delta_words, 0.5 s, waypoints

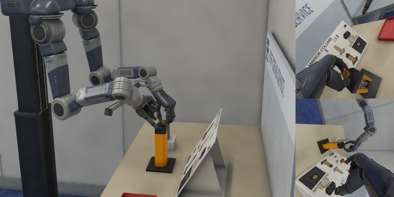R 20 559 1557, 65 76 3, -5 0 100, 59, tips 15 -4 124, 16 97 126, 6 43 74, -10 40 66, -21 39 59. L 66 646 1812, -1 100 0, -74 0 68, 22, tips 15 -27 124, 24 -64 125, 6 -64 125, -10 -42 56, -22 -42 51. Base. Camera 871, 0 29 96, 100 1 0

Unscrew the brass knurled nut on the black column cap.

R right 0 tipaway 0 close 1t500500501i500500500m500500500r500500500l500500500 L left 2 tipaway 1 ccw 57 close 14t503483495i499509498m500508497r500500500l500501501 B500500500
